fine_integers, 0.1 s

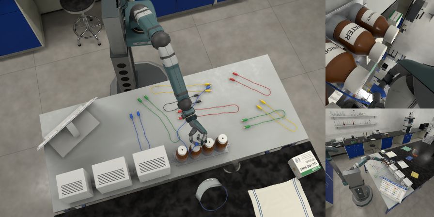R 311 -794 192, -31 -90 -30, 95 -31 -6, 2, tips 20 34 106, 18 57 108, 7 45 62. Base. Camera 134 -1345 1943, 1 41 -91, 100 -8 -3
31103,-79437,19162,16747,12759,-12902,241,1953,3387,10644,1842,5707,10766,661,4549,6173,0,0,0

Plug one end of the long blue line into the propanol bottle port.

31081,-79497,18993,16758,12748,-12919,31,1991,4269,10262,1970,4884,10327,659,4551,6161,0,0,1
